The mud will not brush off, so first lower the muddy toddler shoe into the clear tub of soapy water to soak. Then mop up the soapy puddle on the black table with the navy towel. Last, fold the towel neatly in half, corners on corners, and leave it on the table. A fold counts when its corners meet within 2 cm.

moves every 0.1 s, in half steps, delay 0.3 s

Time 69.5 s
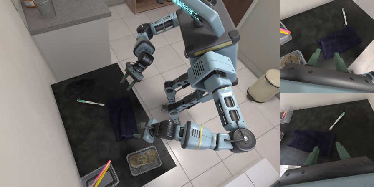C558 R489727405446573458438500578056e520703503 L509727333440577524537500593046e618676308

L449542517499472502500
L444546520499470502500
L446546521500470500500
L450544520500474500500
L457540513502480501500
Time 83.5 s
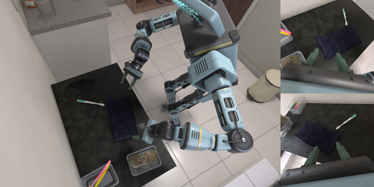C558 R490727404459573445420500560056e518701510 L508726332441577524537500593056e617679308

hold
hold
hold
hold
hold
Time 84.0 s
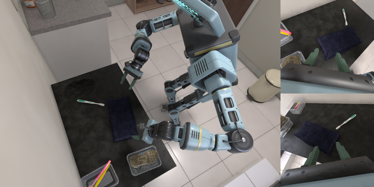C558 R490727404459573445420500560056e518701510 L507726332441577524537500593056e617679308

hold
hold
hold
hold
hold
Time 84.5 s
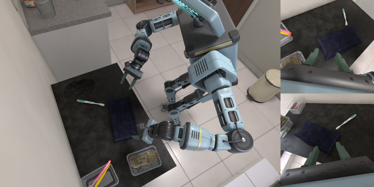C558 R490727404459573445420500560056e518701510 L507726332441577524537500593056e617679308

hold
hold
hold
hold
hold
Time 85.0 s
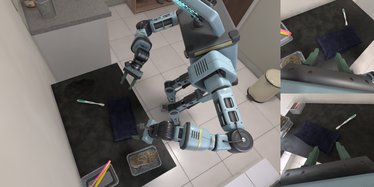C558 R490727404459573445420500560056e518701510 L507726332441577524537500593056e617679308

done
